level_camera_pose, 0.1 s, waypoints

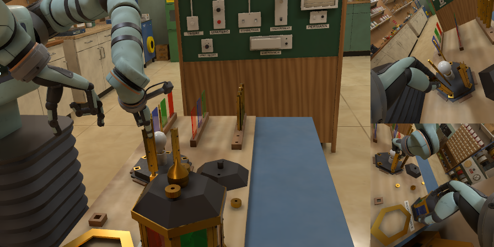R -198 202 568, 0 100 0, 91 0 41, 40, tips 13 3 104, 13 75 105, 5 37 62. L -121 335 842, 21 97 8, 37 0 -93, 0, tips 13 -29 104, 14 -45 106, 5 -38 53. Base. Camera 491, -3 35 94, 100 8 0
R450551392500600500591500541040t500500500i500500500m500500500 L470584461521597508537500407000t500500500i500500500m500500500 B500500500

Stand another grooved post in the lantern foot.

R450551392500600500592500540041t500500501 L471586460521597508536500407000t501490496i502510496
